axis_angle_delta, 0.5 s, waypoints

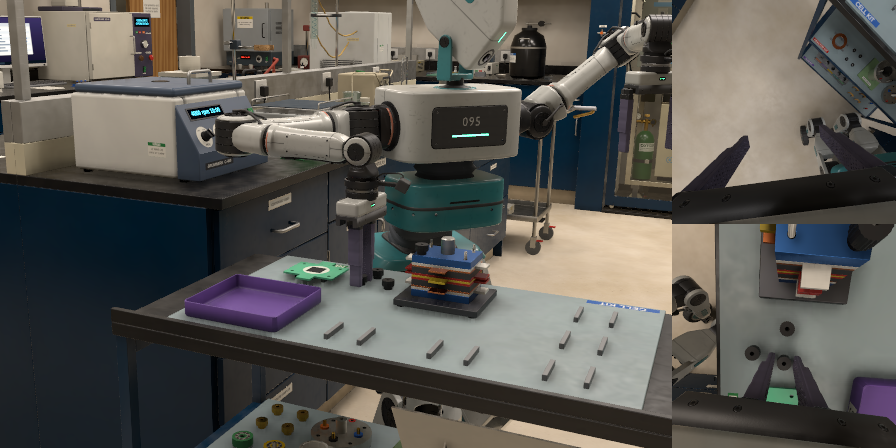R 338 -365 25, 0 0 -100, 60 -80 0, 34. L 336 355 256, 0 0 -100, 0 -100 0, 128. Base. Camera 1742 -1033 521, -89 39 -24, 40 92 1

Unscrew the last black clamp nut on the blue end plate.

right position: 0.6 0.3 6.3; rotation: 0.01 0.01 -1.00 30.1; gripper: 3.7
base: 0.0 0.0 0.0
